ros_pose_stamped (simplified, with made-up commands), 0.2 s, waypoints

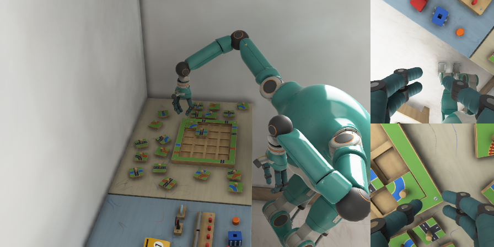R 392 -562 71, 3 2 -100, 55 -84 0, 27, tips 0 -22 145, 12 21 147, -12 22 147. L 376 227 240, 1 1 -100, 0 -100 -1, 27, tips 0 23 145, 12 -21 146, -12 -21 146. Base. Camera 1010 1091 1199, -29 -77 -56, -93 37 -2
right_pose: {position: {x: 0.3922, y: -0.5619, z: 0.0711}, orientation: {x: -0.958, y: -0.286, z: -0.015, w: 0.006}}
right_gripper: {position: 0.0268}
right_thumb: {thumb_x: 0.0000, thumb_y: -0.0224, thumb_z: 0.1454}
right_index: {index_x: 0.0115, index_y: 0.0212, index_z: 0.1468}
right_middle: {middle_x: -0.0115, middle_y: 0.0218, middle_z: 0.1470}
left_pose: {position: {x: 0.3758, y: 0.2273, z: 0.2397}, orientation: {x: -1.000, y: -0.001, z: -0.004, w: 0.004}}
left_gripper: {position: 0.0271}
left_thumb: {thumb_x: 0.0000, thumb_y: 0.0230, thumb_z: 0.1453}
left_index: {index_x: 0.0115, index_y: -0.0212, index_z: 0.1461}
left_middle: {middle_x: -0.0115, middle_y: -0.0212, middle_z: 0.1461}
base: {forward: 0.0000, left: 0.0000, turn_left: 0.000}

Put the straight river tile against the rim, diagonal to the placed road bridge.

right_pose: {position: {x: 0.4194, y: -0.6096, z: 0.0702}, orientation: {x: -0.957, y: -0.289, z: -0.001, w: 0.002}}
right_index: {index_x: 0.0115, index_y: 0.0218, index_z: 0.1468}
right_middle: {middle_x: -0.0115, middle_y: 0.0219, middle_z: 0.1470}
left_pose: {position: {x: 0.3758, y: 0.2273, z: 0.2396}, orientation: {x: -1.000, y: -0.001, z: -0.004, w: 0.005}}
left_gripper: {position: 0.0273}
left_thumb: {thumb_x: 0.0000, thumb_y: 0.0233, thumb_z: 0.1455}
left_index: {index_x: 0.0115, index_y: -0.0217, index_z: 0.1460}
left_middle: {middle_x: -0.0115, middle_y: -0.0217, middle_z: 0.1460}
base: {forward: 0.0000, left: -0.0001, turn_left: 0.000}
